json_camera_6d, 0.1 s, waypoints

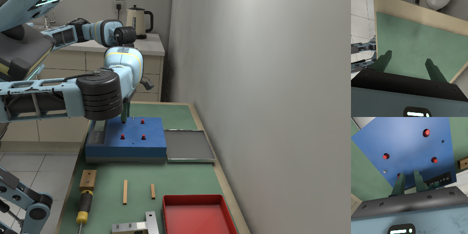R -178 -5 1041, -10 89 44, -11 43 -90, 25. L -224 -148 1296, -9 90 43, 99 2 15, 90. Base. Camera 1393, 9 -90 -43
{"right": {"position": [-0.178, -0.005, 1.041], "rotation": [0.989, 0.138, -0.058, -0.112, 0.426, -0.898], "gripper": 0.025}, "left": {"position": [-0.224, -0.148, 1.296], "rotation": [-0.127, -0.441, 0.889, 0.988, 0.021, 0.151], "gripper": 0.090}, "base": [0.000, 0.000, 0.000]}

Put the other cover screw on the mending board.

{"right": {"position": [-0.162, -0.026, 1.095], "rotation": [0.592, 0.408, -0.695, -0.800, 0.191, -0.569], "gripper": 0.025}, "left": {"position": [-0.225, -0.149, 1.297], "rotation": [-0.127, -0.435, 0.891, 0.988, 0.021, 0.152], "gripper": 0.090}, "base": [0.000, 0.000, 0.000]}
